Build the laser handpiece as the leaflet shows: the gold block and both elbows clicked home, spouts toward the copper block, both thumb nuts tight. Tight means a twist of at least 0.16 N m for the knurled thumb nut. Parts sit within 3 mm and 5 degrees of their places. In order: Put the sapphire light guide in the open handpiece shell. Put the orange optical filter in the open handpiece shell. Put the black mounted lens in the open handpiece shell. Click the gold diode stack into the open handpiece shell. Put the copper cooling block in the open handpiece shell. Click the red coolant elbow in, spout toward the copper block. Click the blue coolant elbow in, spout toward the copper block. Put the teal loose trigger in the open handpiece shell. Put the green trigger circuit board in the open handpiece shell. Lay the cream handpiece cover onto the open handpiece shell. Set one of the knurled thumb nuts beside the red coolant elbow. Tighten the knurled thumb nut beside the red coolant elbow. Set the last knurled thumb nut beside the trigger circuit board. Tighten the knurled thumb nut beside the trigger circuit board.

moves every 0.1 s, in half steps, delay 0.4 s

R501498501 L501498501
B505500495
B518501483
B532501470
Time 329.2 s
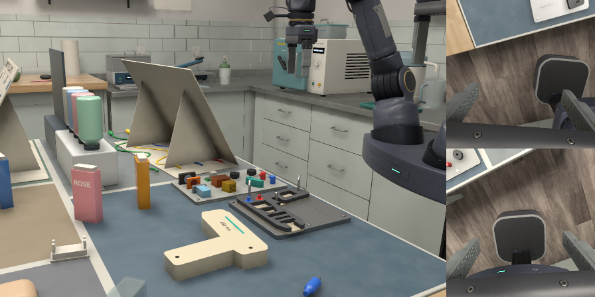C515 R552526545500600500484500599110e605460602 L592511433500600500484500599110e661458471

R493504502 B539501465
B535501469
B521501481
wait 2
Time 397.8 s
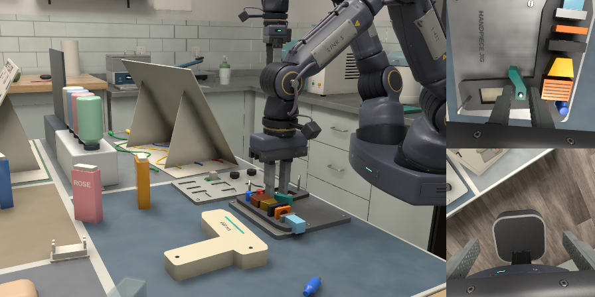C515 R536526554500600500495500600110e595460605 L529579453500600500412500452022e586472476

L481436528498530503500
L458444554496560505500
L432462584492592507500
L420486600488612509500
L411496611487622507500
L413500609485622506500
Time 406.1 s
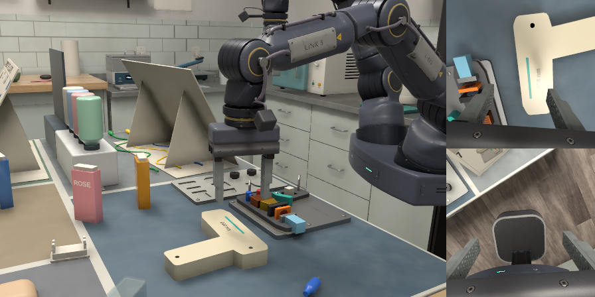C515 R536526554500600500495500600110e595460605 L509569418501600501404501472070e575492460

hold
hold
hold
hold
hold
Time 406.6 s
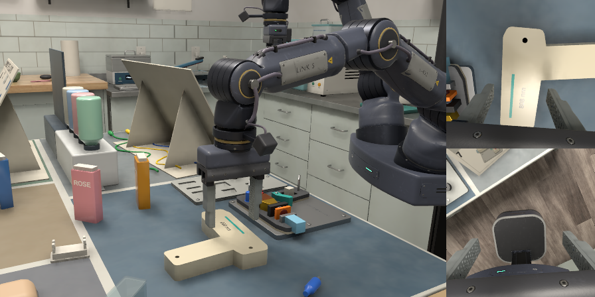C515 R536526554500600500495500600110e595460605 L506576414500600500409500459070e570503457

L503496502
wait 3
L503512502
L503526502500498500493
L503534502
L502528501
L503516502
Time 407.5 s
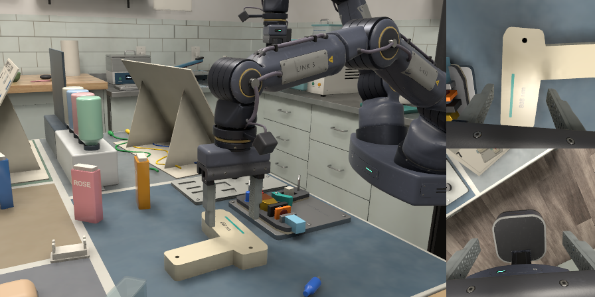C515 R536526554500600500495500600110e595460605 L506576414500600500409500460070e570503457

L503506502
hold
L502498501500500500460
L502498501500500500460
L503498502500500500490
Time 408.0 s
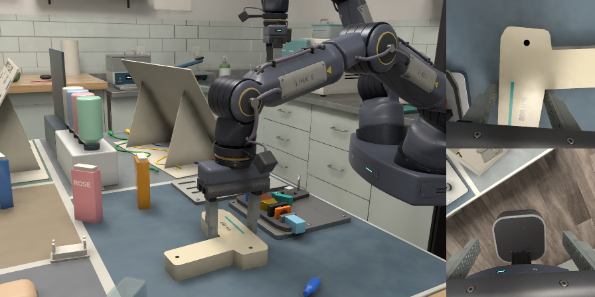C515 R536526554500600500495500600110e595460605 L506583414500600500409500459063e569505456

L503498502500500500490
L503498502500500500490
hold
hold
hold
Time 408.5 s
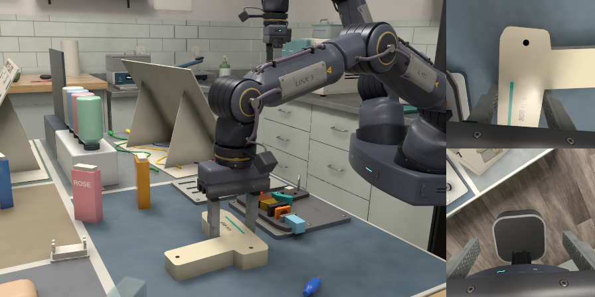C515 R536526554500600500495500600110e595460605 L506583414500600500409500459055e569505456

hold
L502470501
L500440503
L502414504499504502500
L505406506499514502500
L509406512500534500500
L511408519500554500500
L518434526498572499500
L521460529498584499500
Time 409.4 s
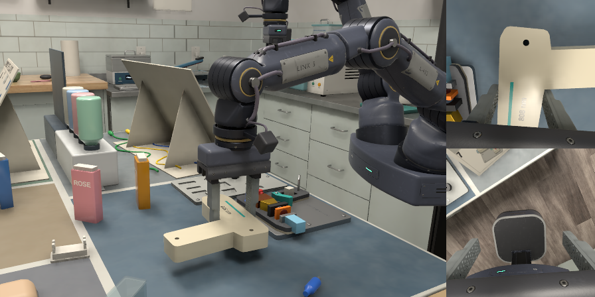C515 R536526554500600500495500600110e595460605 L506573414500600500409500460055e571501457

L521482532500592500500
L520492530500594500500
L521496532500596500500
L521496532500596500500
L521496532500596500500
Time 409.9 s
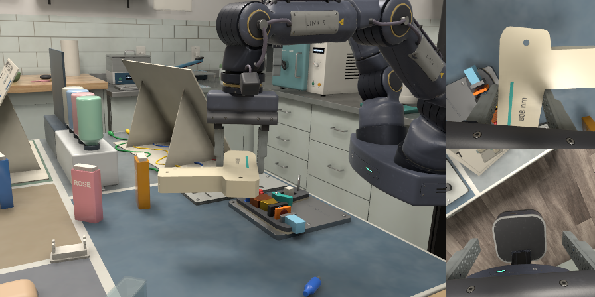C515 R536526554500600500495500600110e595460605 L509554418500600500401500511055e576491460

L521498532500598500500
L521498532500598500500
L521498532500596500500
L521496532500596500500
L521496532500598500500
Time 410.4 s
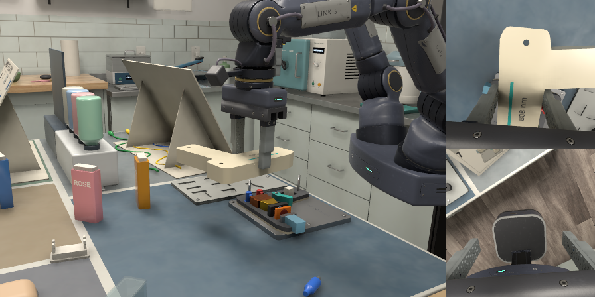C515 R536526554500600500495500600110e595460605 L514554426500600500442500582055e584482460

L521496532500596500500
L521502532500596500500
L520516530500592500500
L519534528500584500500
L514556521500560500500
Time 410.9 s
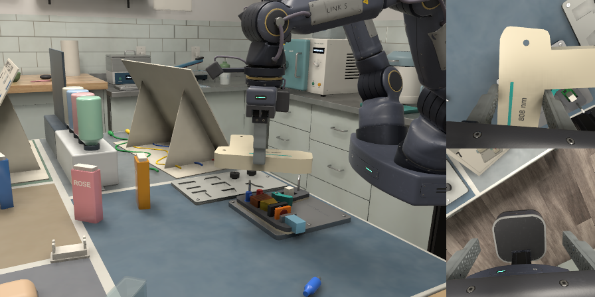C515 R536526554500600500495500600110e595460605 L519553433500600500525500597055e591476460

L509570512500534500500
L505566506
L503550502500504500500
L503526502
hold
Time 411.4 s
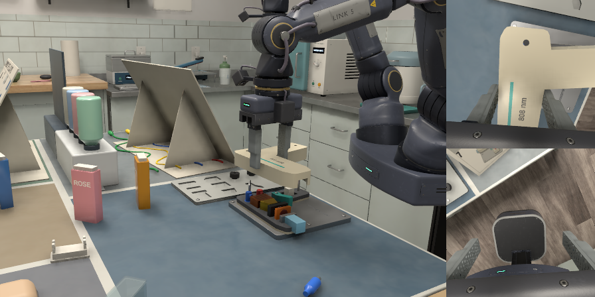C515 R536526554500600500495500600110e595460605 L523561440500600500585500553055e595475458

L502496501
hold
hold
L502502501
L500506500
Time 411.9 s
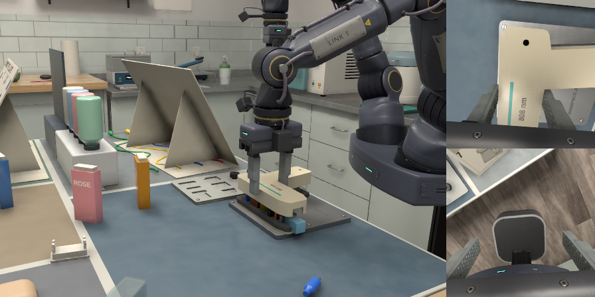C515 R536526554500600500495500600110e595460605 L524572441500600500588500548055e592478456

hold
L502500501
hold
hold
L502506501
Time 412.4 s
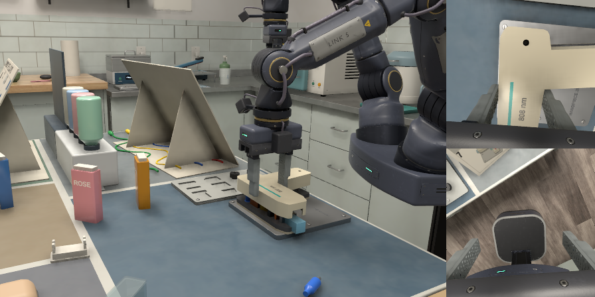C515 R536526554500600500495500600110e595460605 L523573441500600500588500548055e592478456

L502516501500500503500
L502522501
L502518501
L503510502
hold
hold
